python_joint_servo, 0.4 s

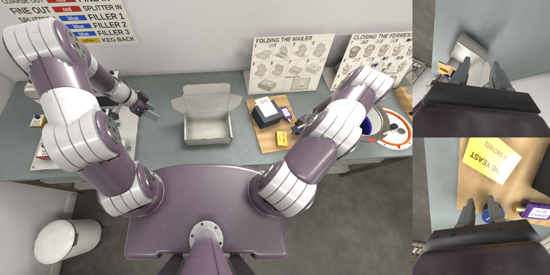R joints 42 68 4 90 -1 19 16, 380 -474 43, -1 0 -100, 83 55 -1, 31. L joints 22 25 27 104 44 38 -120, 409 229 211, 8 -42 -90, 87 48 -15, 50. Torso joints 812. Base. Head 0 66. Camera 3 -2 865, 40 0 -91, 0 -100 0
right.servo_j([0.727, 1.183, 0.063, 1.570, -0.019, 0.329, 0.279])
right.gripper.move(0.031)
left.servo_j([0.392, 0.445, 0.475, 1.808, 0.762, 0.660, -2.094])
left.gripper.move(0.050)
torso.move(0.812)
base.move(0.000, 0.000, 0.000)
head.move(-0.001, 1.152)

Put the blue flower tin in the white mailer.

right.servo_j([0.719, 1.169, 0.030, 1.514, -0.008, 0.436, -0.091])
right.gripper.move(0.077)
left.servo_j([0.391, 0.446, 0.475, 1.807, 0.761, 0.660, -2.093])
